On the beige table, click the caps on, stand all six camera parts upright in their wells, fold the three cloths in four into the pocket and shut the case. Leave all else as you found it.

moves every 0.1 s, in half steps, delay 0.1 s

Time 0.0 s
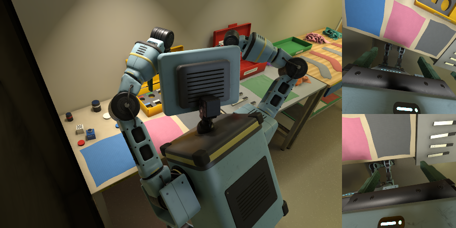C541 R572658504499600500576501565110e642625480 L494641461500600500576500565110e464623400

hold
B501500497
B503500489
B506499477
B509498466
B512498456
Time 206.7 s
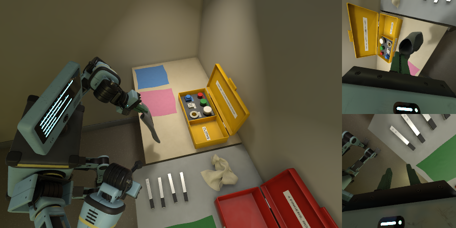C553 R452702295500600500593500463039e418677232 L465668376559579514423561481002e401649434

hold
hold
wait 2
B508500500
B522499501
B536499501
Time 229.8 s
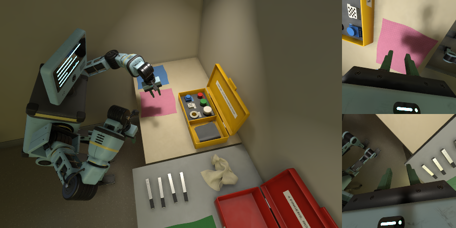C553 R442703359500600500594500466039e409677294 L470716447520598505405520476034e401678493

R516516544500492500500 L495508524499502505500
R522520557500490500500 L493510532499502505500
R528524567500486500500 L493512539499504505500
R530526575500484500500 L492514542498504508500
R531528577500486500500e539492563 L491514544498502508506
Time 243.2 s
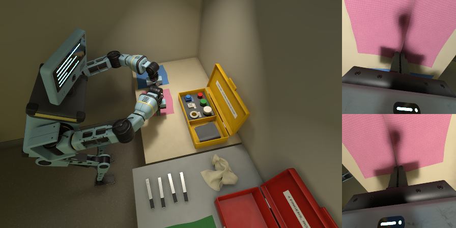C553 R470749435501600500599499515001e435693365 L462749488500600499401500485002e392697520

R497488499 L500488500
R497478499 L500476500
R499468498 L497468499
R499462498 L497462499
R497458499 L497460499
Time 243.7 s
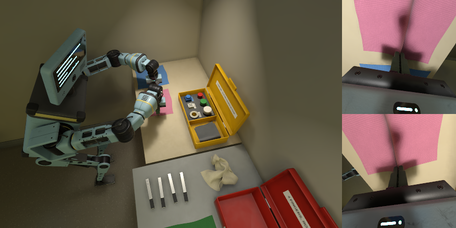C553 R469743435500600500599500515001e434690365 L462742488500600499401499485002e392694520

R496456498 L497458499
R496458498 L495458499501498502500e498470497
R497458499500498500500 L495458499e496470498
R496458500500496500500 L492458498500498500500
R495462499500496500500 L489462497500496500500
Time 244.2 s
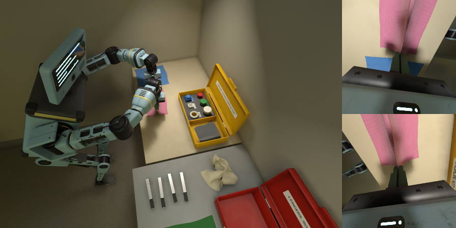C553 R468731434500600500599500516001e434684365 L460731487499600500401499484002e392687520

R495460499500494500500 L486460496500494500500
R495462499500492500500 L484460496500494500500
R495462499500492500500 L481462495500492500500
R497464499500492500500e493478500 L478466494500490500500
R498470501502488499500e495476503 L478468494500488500500
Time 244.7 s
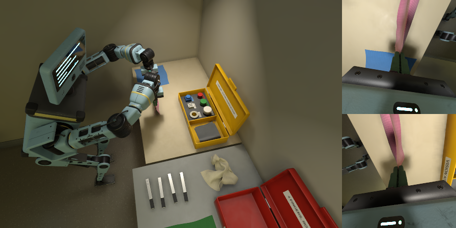C553 R467720434500600500597500523001e433678365 L456720486500600500403500477002e389683522

R502474503501484497500e494482506 L474474492501484502500
R506478506501480495500e497490506 L472480488501480502500e487480510
R510488508501476495500 L471486487500476500500e486484513
R515494510502472492500 L469492486500472500500
R516498511502470492500 L466498485498470501500
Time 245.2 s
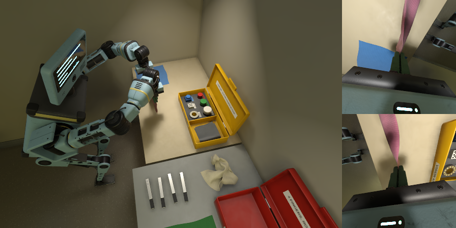C553 R469716436505600502591495542001e432676367 L448715483500600500409500458002e386680525

R516498511504470491500 L465498483498470501500
R517500513504470491500 L465498483500470500500
R517500513504468491500 L467498482501468502500
R515500514504468491500 L470500480501468502500
R513500518506470490500 L472500479500470500500
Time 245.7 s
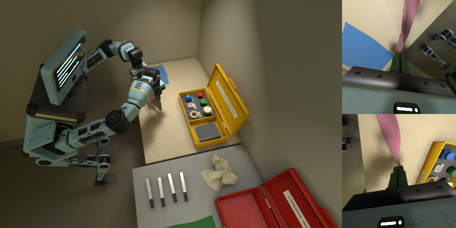C553 R473715439512599507573487567001e432677368 L439715478499600500426500433002e383679528

R512500521507472489500 L473500478500470500500
R512500521508470490500e501500497 L475500477498468501500e495490503
R510502522508470490500 L479502475497468499500
R511502523510470489500 L480502474499470498500
R510502524510470489500 L479502475500470500500
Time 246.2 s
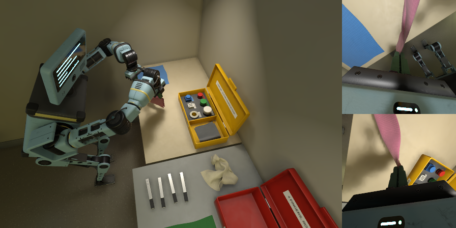C553 R476716446517597519550475583001e432678367 L432715472500600499449500414002e382678529

R509500523508472490500 L480500474500470500500
R507502524509472492500 L482502473500470500500
R506504526510470494500 L484504472500468500500
R506504529510468494500 L487504473502468499500
R504504530510470494500 L489504474502468499500
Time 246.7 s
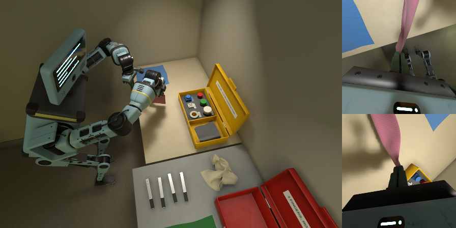C553 R478716453516593532523465591001e433682369 L427716464501600500476500403002e384676527

R499506531509470495500 L493506472502468499500e509486483
R499508531510470497500 L496506473503470498500
R499508531510470497500 L497506471503468498500
R499508531510470497500 L498506473502468499500
R498506529510472497500 L498506476502472499500
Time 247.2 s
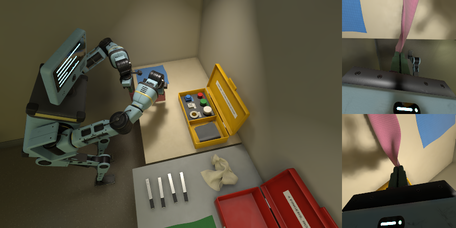C553 R478718461508590543495457590001e432686374 L426717457502600503506503400002e387673522

R499504526508476498500 L499506478502476499500
R499506519506480499500 L499504482502480499500
R498504513504486500500 L500502488502486499500
R500502507502492499500 L499502494502492499500
R500500504 L498500497
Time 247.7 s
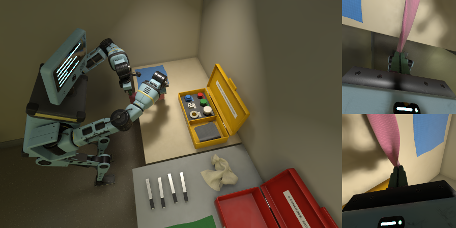C553 R478719466502588548480453586001e431688379 L426718453502600505522505403002e389672518

L499500498
hold
hold
hold
L500500500501498502500
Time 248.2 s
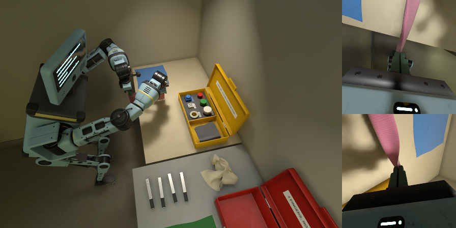C553 R478719466502588548480453586001e431688380 L426718452502600505522505403002e389672518

hold
L500500500500500500500
hold
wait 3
R501502497 L501502497
R502504492 L502504492
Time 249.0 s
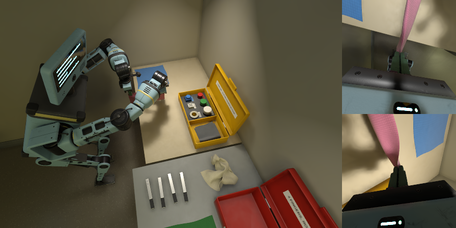C553 R478719466502588548480453586001e431688379 L426718452502600506523505403002e389672517

R504508486 L504508486
R505512481e507500473 L505512481503500501500
R506514475e510504469 L506514475e514496476
R506514471 L506514471503500501500
R506516471 L508516470503500501500
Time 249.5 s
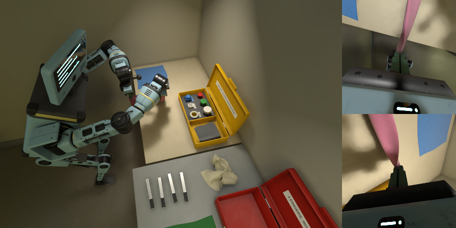C553 R479722461502588548480453586001e433690372 L427721447501600507523507403002e392672512

R508520470 L509520472503500501500
R509520472 L507518473504500500500
R507520473 L507518473
R505520474 L505522474503500501500
R505522474 L506522475504500500500
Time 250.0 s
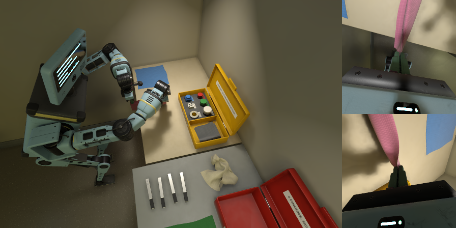C553 R481727453502588548480453586001e435694364 L429726439501599510522510403002e397674504

R505522474 L506522475504500500500
R505522474 L507522473505500501500
R506522475 L505522474505500501500
R506524475 L505522474
R506524475499498503500e500508479 L506524475503500501500
